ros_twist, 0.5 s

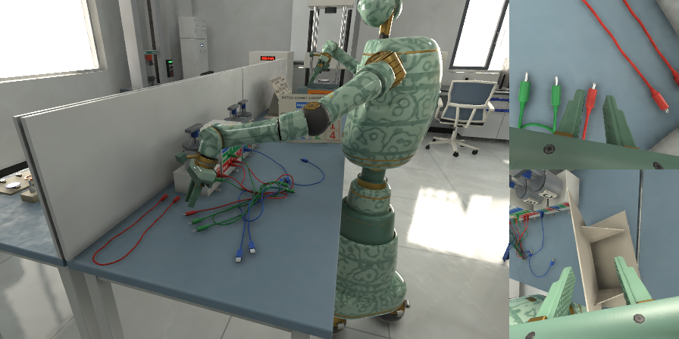R 353 -459 314, 35 55 -75, 26 -83 -49, 50. L 572 598 51, 31 28 -91, 70 -72 2, 25. Base. Camera 148 1288 499, 27 -87 -40, -95 -30 1

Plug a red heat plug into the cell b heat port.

right_twist: {linear: {x: 0.000, y: 0.000, z: 0.000}, angular: {x: 0.00, y: 0.00, z: 0.00}}
right_gripper: {position: 0.050}
left_twist: {linear: {x: -0.001, y: 0.001, z: -0.062}, angular: {x: 0.00, y: 0.00, z: 0.03}}
left_gripper: {position: 0.025}
cmd_vel: {linear: {x: 0.000, y: 0.000}, angular: {z: 0.000}}
